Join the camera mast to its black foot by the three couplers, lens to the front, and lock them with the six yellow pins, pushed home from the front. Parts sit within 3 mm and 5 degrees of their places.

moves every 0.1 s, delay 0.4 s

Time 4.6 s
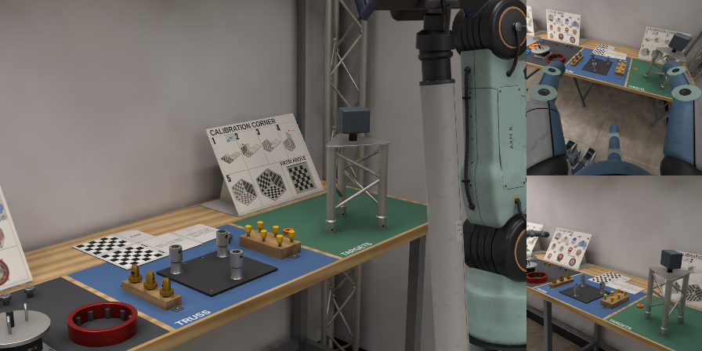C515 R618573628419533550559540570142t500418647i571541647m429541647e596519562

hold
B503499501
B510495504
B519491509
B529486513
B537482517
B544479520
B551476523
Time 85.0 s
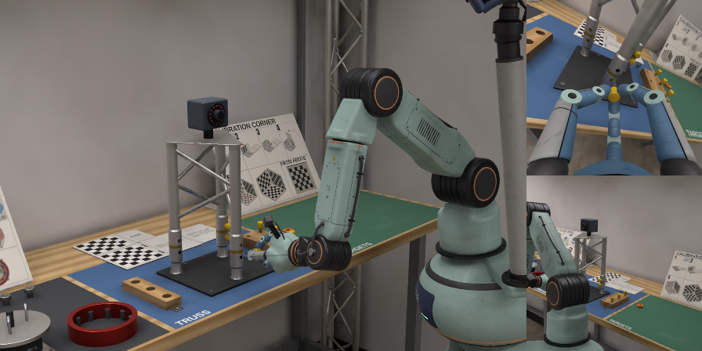C515 R495652649442528577581506559012t500486646i512506646m488507646e554556622

R474507513509497498500i484492491
R473506523
R472504529501499500500
R473504531
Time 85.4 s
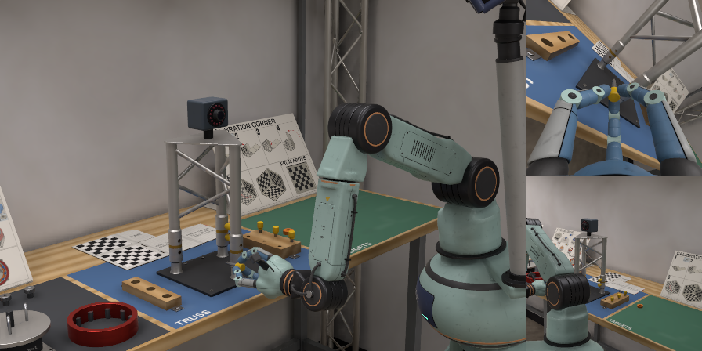C515 R484657637431505572568473568012t500486646i512506646m488507646e547572615

R475504529
R481502522
R489501514
R495501506
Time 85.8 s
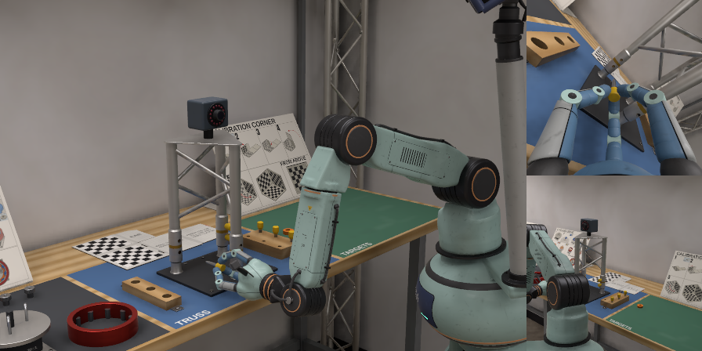C515 R472659645429500570566466567012t500486646i512506646m488507646e540578621

hold
R500500500
hold
hold
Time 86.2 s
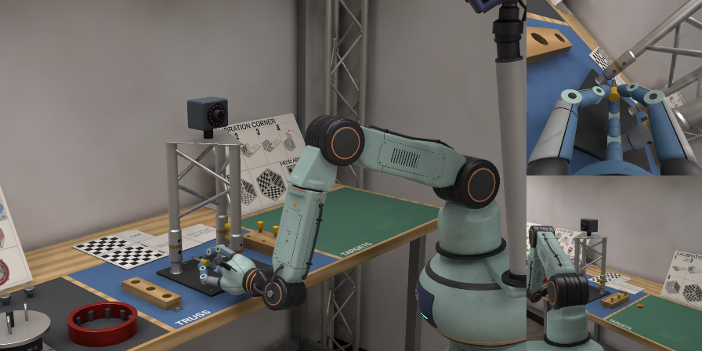C515 R464660655429500570566466567012t500486646i512506646m488507646e536580628

R496499504500501500500
R492499508500502499500
R488500512499503499500
R486500514499503500500
R487499513
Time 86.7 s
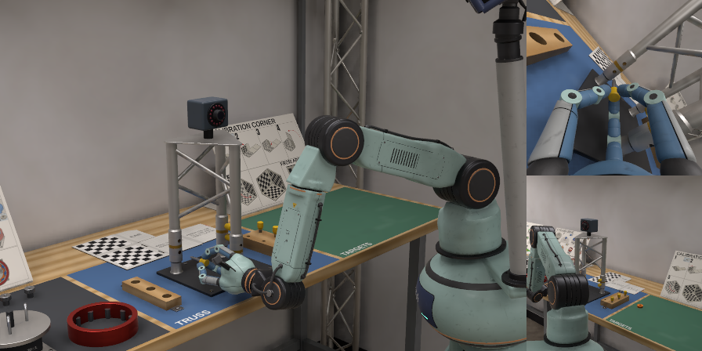C515 R463660655428500570566466567012t500486646i512506646m488507646e536580628

R490499510
R491500509
R491500509
R490500510
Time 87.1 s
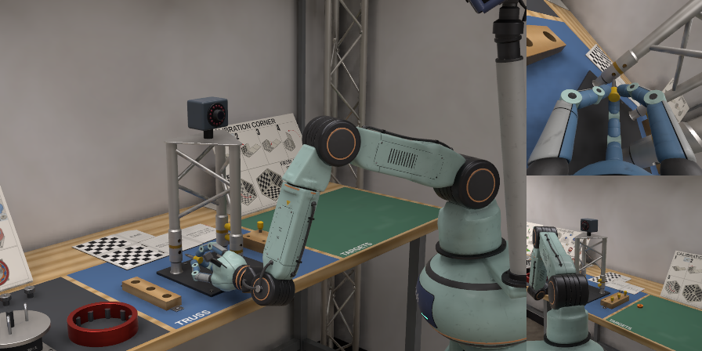C515 R458660660431501573568466565012t500486646i512506646m488507646e535581631

R489500510
R489500510
R490500510
R493500507
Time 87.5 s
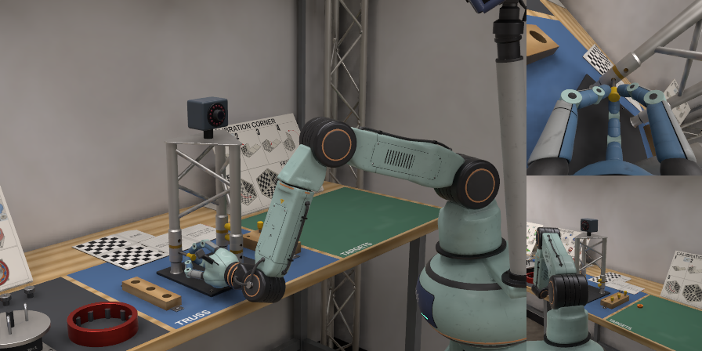C515 R454660665431501573568466565012t500486646i512506646m488507646e533582635

R496500504
R498500502
hold
hold
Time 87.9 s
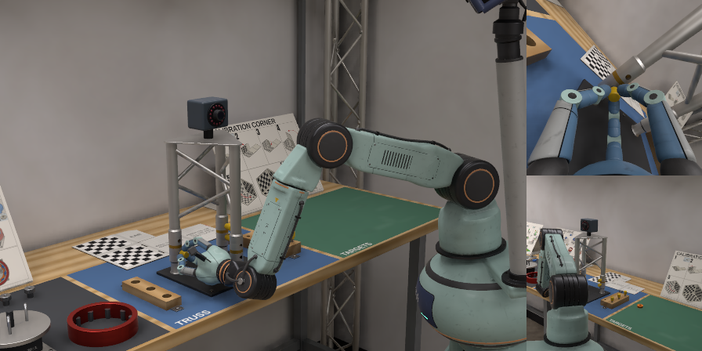C515 R449660669431501573568466565012t500486646i512506646m488507646e532583638

Rt500506497i492496496m509495495
Rt500499500i499500500m501500500
Rt500498500i502501500m498501500
Rt500496500i504502500m497502500
Rt500494500i506503500m494503500
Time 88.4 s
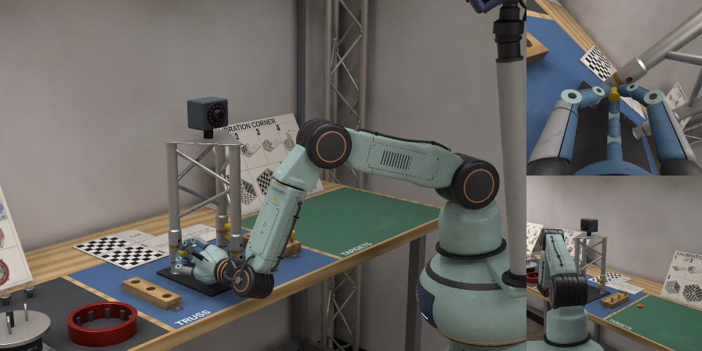C515 R448660670431501573568466565012t500486646i512506646m488507646e531583638

R500500501t500494500i506504500m494504500
Rm496503500
Rt500499500
R503500497t500500501
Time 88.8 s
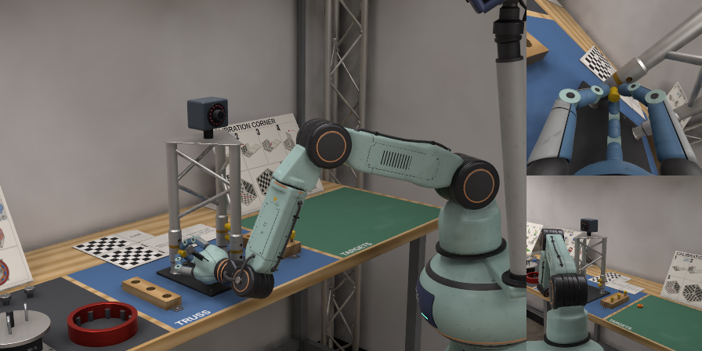C515 R448660670431501573568466565017t500483646i514508646m486508646e531583639

R507500492
R515500485
R524500476
R531499468
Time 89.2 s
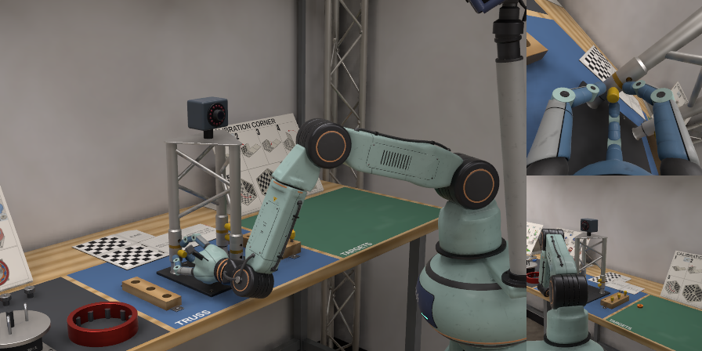C515 R448660670431501573568466565029t500478646i519511646m480511646e531583639

R533497464
R534496463500501500500
R536495462499501500500
R535494468496502501500
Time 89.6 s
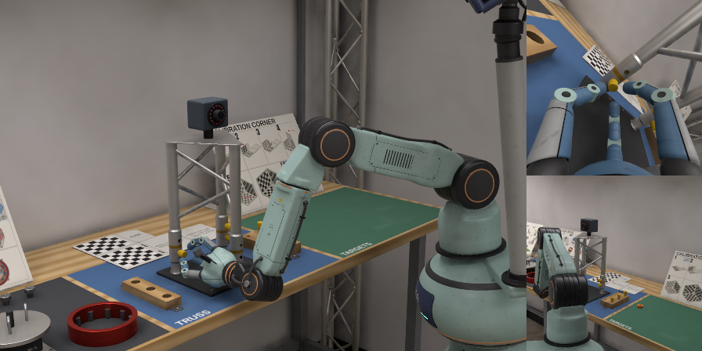C515 R455660664431501572568466565029t500478647i520512646m480512646e533581634

R533493477492503502500
R530492490487505503500
R528490502482507505500
R525489513477510507500
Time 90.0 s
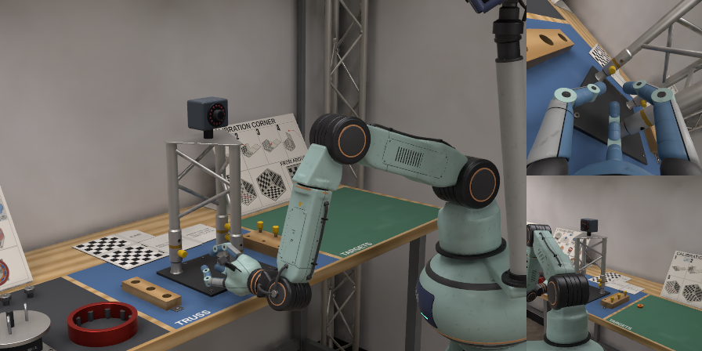C515 R470659648431502572568466565029t500478647i520512646m480512646e540577623

R523489523473513508500
R522488530471516509500
R522488532471518509500
R522488531472519509500
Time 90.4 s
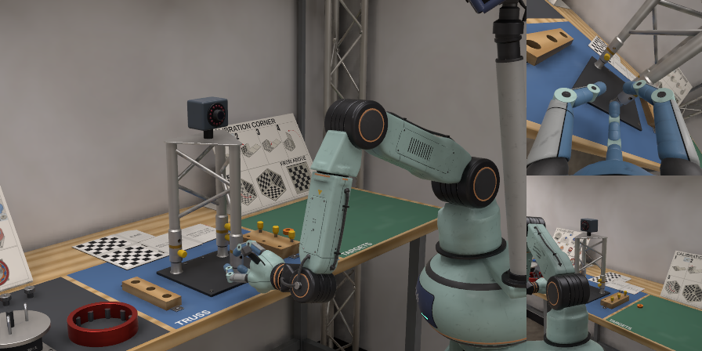C515 R483655643435512575573482566029t500478647i520512646m480512646e547567619

R521488531473521509500
R520489532475522509500
R519491533476522508500
R518494535476522507500
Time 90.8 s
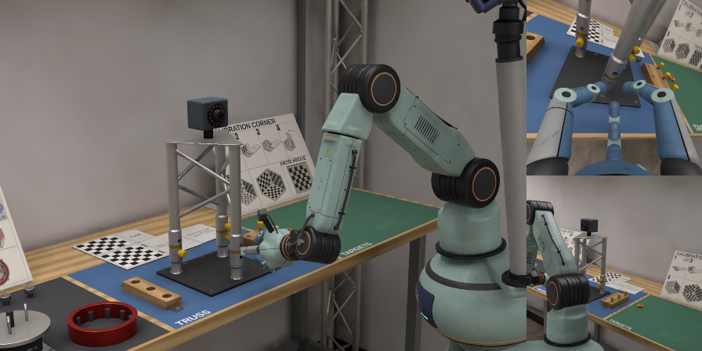C515 R494651654449537578586517548030t500478647i520512646m480512646e555550630

R515496535476521506500
R513499537476521505500
R512503538476520504500
R510505538476519503500
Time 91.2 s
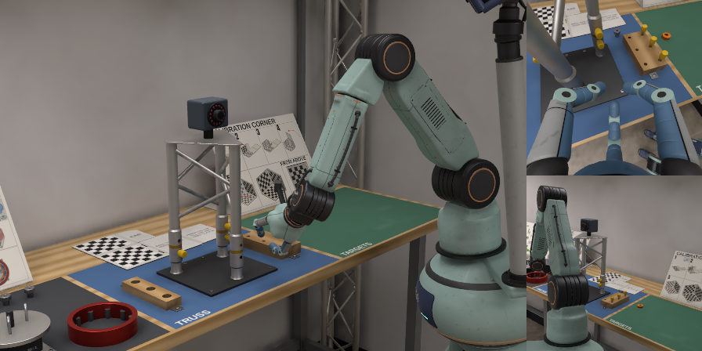C515 R503647668466561572591541508030t500478647i520512646m480512646e566535644

R509505539476519502500
R508506540476520501500
R508506539477521499500
R507506539478521498500
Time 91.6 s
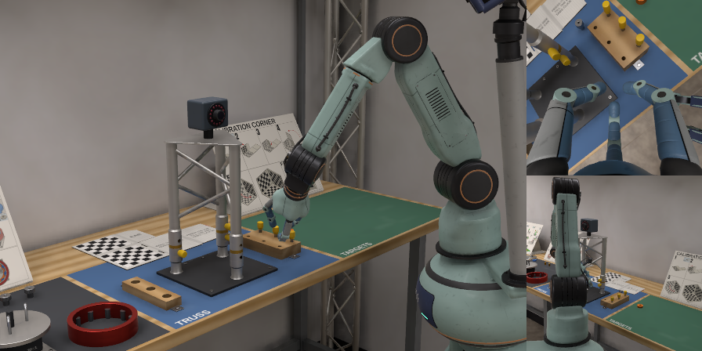C515 R510648684481582554583543464030t500478647i520512646m480512646e575528658

R506507537479520497500
R505506530483517497500
R504504520488512497500
R503502510494506498500
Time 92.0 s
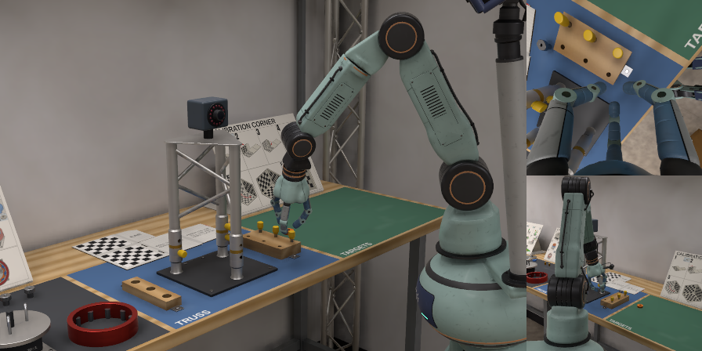C515 R514650701491596526565525428030t500478647i520512646m480512646e577527668

R501501504498502499500
hold
R500500500
hold
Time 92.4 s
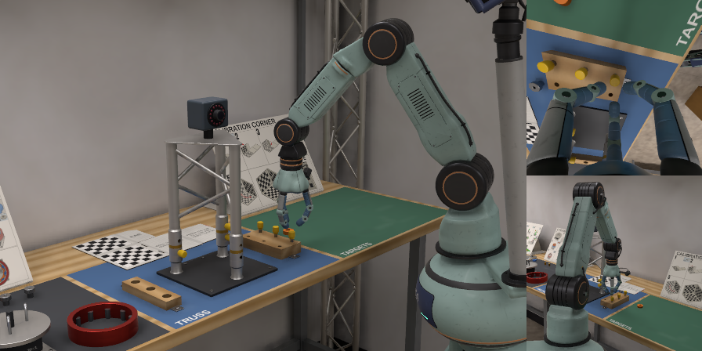C515 R516653714499600502545502411030t500478647i520512646m480512646e572532679

hold
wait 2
R501506500
R502512499
R502515499
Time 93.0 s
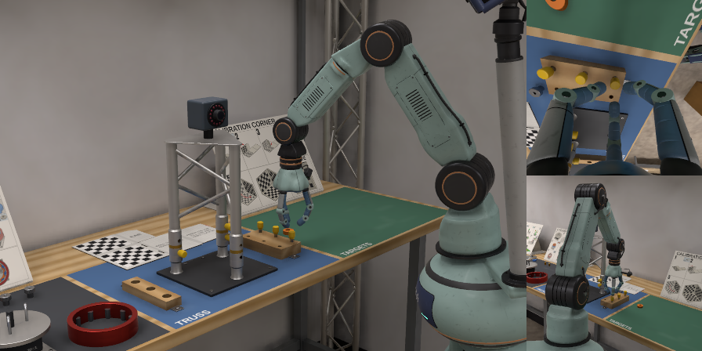C515 R516653715500600500544500410030t500478647i520512646m480512646e571532680

R501515500t500505500i496498501m504498501
R500512500i492496501
R500507500t500505500i496498500m504497500
R500503500t500504500i495497500m505497500
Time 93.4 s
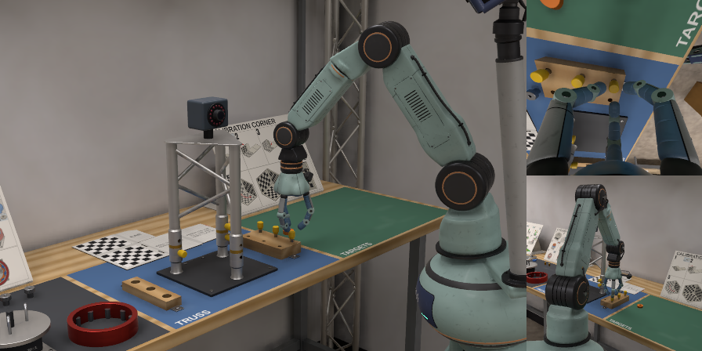C515 R517656714500600500544500410030t500478647i520512646m480512646e570533681

Rt500507498i492495496m509494496
Rt500502500i498498500m503498500
Rt500506497i493496496m508496496
Rt500511494i487493492m514492492
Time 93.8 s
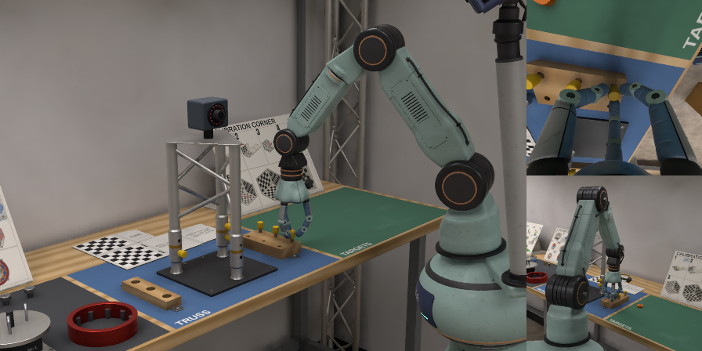C515 R517661714500600500544500410019t500483647i515509647m484509647e568535682

R500495500
R500489500t500509496i489494494m511493493
R500479500t500509495i488493493m513492492
R500472499t500510495i486492492m514492491
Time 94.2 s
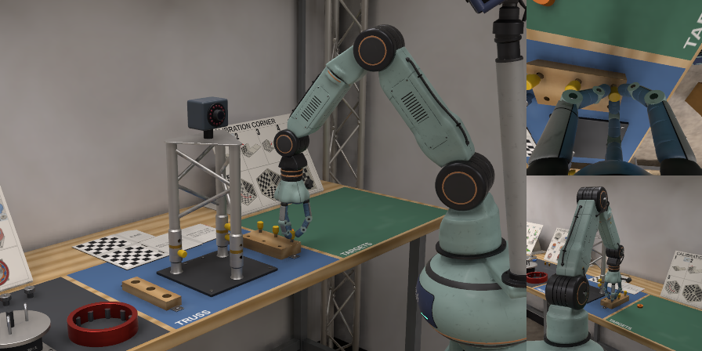C515 R517661714500600500544500410015t500485647i513507647m486508647e568535683

R500471495503497501500
R499475490507493502500t500512494i485492491m515491491
R497482482511489503500i484492491m516491491
R496489476515485503500i484491490m516491490
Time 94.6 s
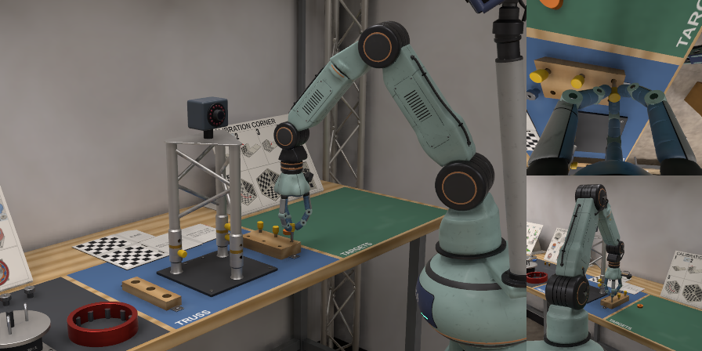C515 R517654714500600500544500410012t500486646i512507646m487507646e570533681

R496495472519482502500
R495498469521480501500
R495499468522480500500
R494498468522480500500
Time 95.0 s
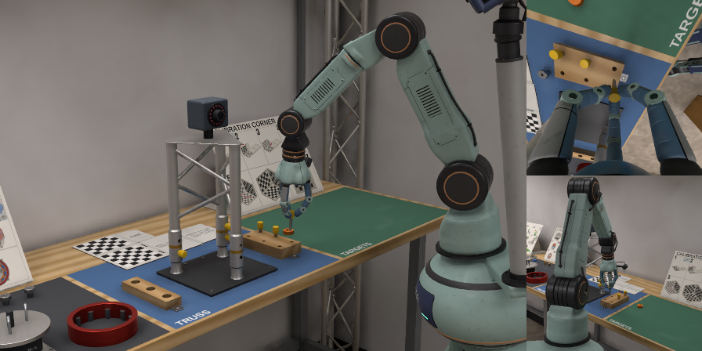C515 R516645710496599510552510415012t500486646i512507646m487507646e578527674

R494499468523481499500
R493499468523482497500
R491500467523481496500
R489501466523480495500
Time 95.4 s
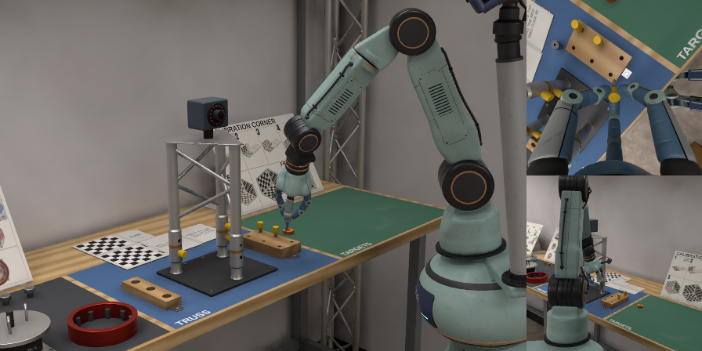C515 R514643696487590541575536445012t500486646i512507645m488507646e583525665

R488503465523480495500
R486504464523480494500
R484506463523479493500
R483507462523478493500t500513493i484492490m516490490
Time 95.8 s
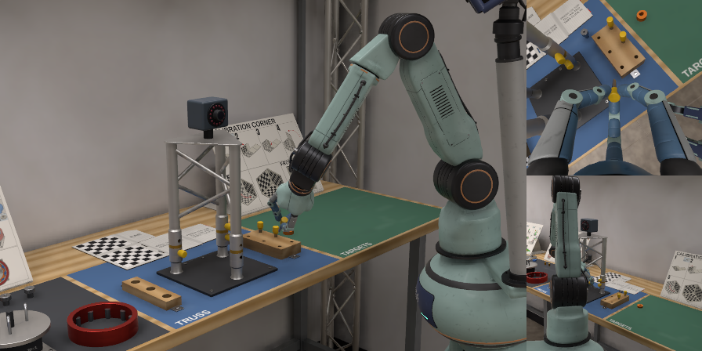C515 R510643682475573564588545483012t500486646i512507645m488507646e578527657

R482508462523479492500
R482508461525481492500
R481508461526482492500
R481508462527483492500i483491490m517490489
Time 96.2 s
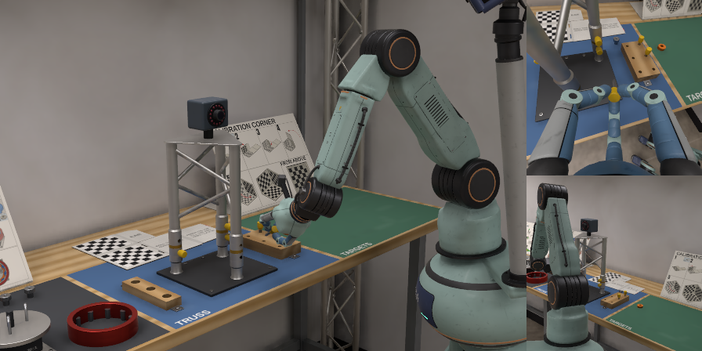C515 R504644666459552575590534526012t500486646i512507645m488507646e567535643

R481508465527485493500t500514493
R480508470525488494500
R479507479522491495500
R478506490519493496500
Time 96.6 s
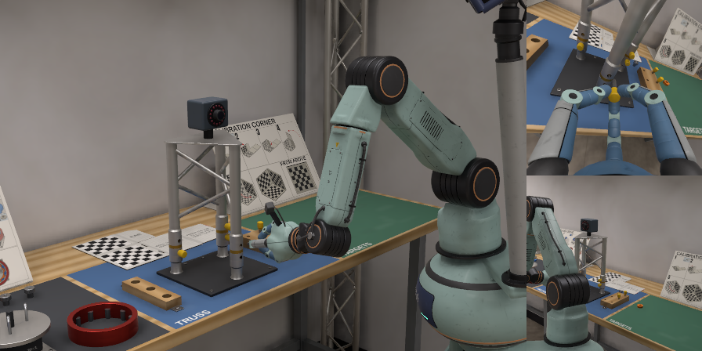C515 R496646651444531577582511556012t500487646i512507645m487507646e558548628

R476506502514495497500
R474506512509496498500
R472505522505498499500
R471504528
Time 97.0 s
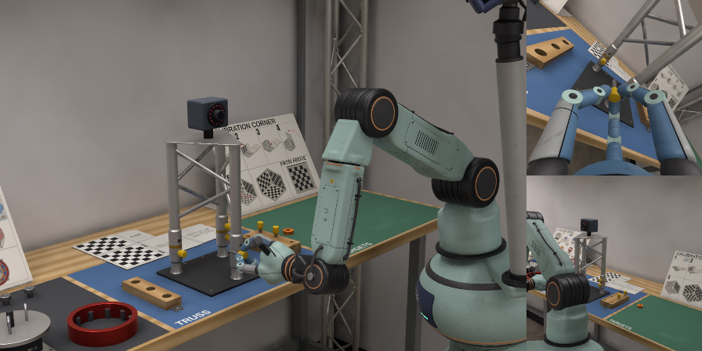C515 R486649637432507573570476568012t500487646i512507645m487507646e551563617

R472504530t500513493i484492491m516490490
R475504529
R482503522
R489501513
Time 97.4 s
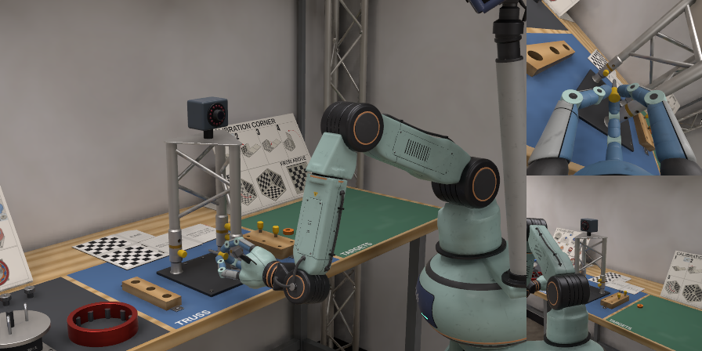C515 R474651644429500570566466567012t500487646i512507645m487507646e545571620

R495500506
hold
R500500500
hold
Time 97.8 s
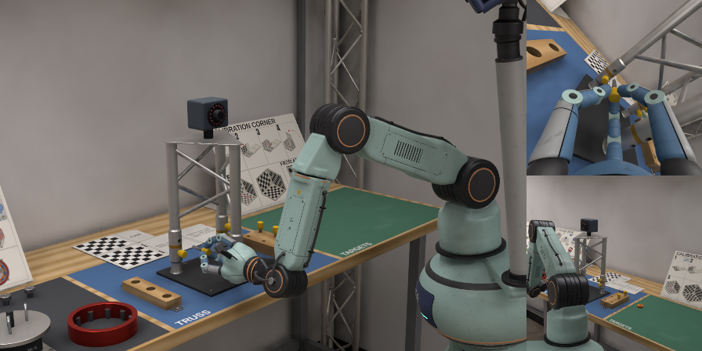C515 R464653654429500570566466567012t500487646i512507645m487507646e539573628

hold
R497500504
R493500508
R488499513
R485499515
R487500514
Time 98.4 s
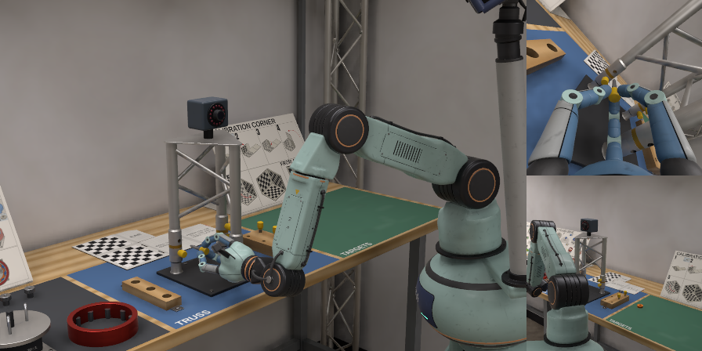C515 R463653655429500570566466567012t500487646i512507645m487507646e539573629

R489500512
R491500509
R491500509
R490500510
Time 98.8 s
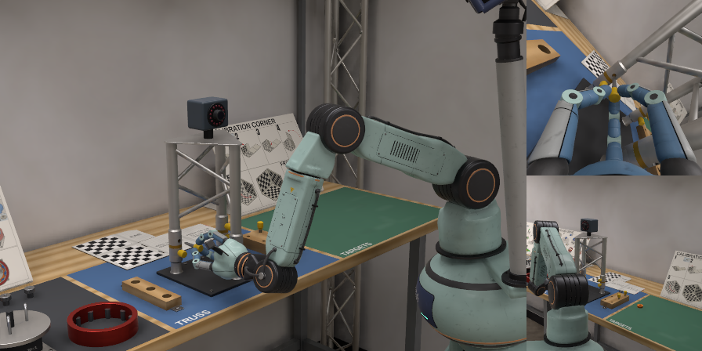C515 R459653660429500570566466567012t500487646i512507645m487507646e537574633

R489500511
R489500511
R490500509
R493500507
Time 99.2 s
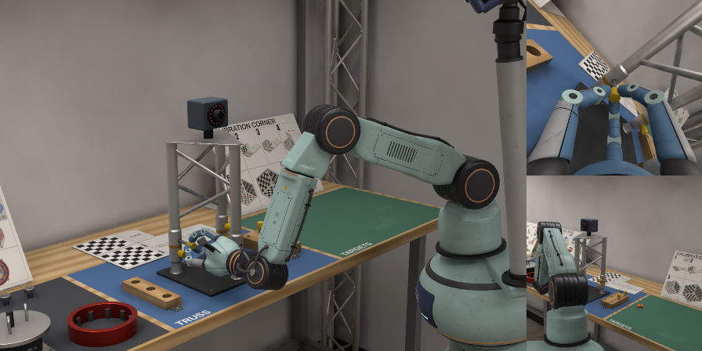C515 R454653665429500570566466567012t500487646i512507645m487507646e535575636

R495500505
hold
hold
hold
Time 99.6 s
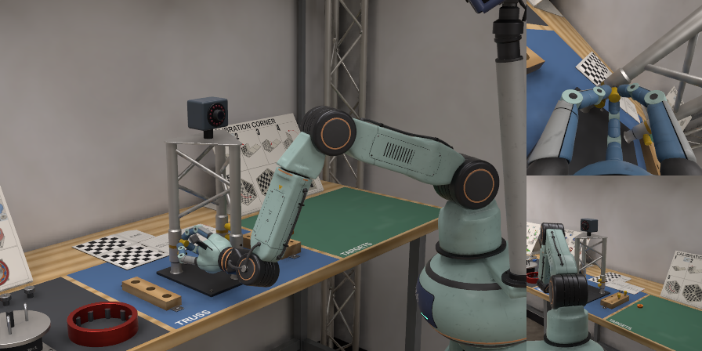C515 R449653669429500570566466567012t500487646i512507645m487507646e534576639

Rt500510495i487493493m513493493
Rt500503498i496498498m505497498
Rt500499500i501501500m499500500
Rt500497500i503502500m497501500
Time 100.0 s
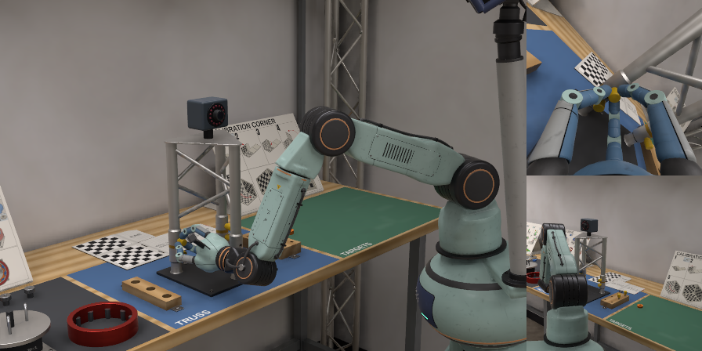C515 R448653670429500570566466567012t500487645i512507645m487507646e533577640

Rt500495500i504502500m496502500
Rt500493500i506503500m495503500
Rt500494501
Ri503502501
R501500499
R505500495
